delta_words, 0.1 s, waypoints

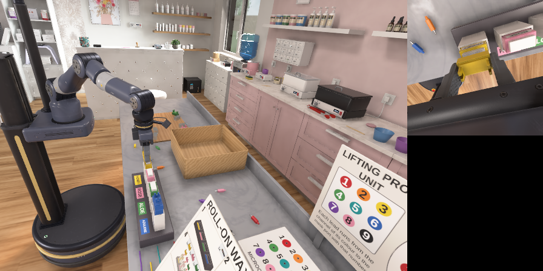R -198 482 716, 0 100 0, 35 0 -94, 49. Base. Camera 645, 3 47 88, 100 -7 0

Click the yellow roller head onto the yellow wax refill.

R right 3 down 4 away 2 tipaway 0 close 11
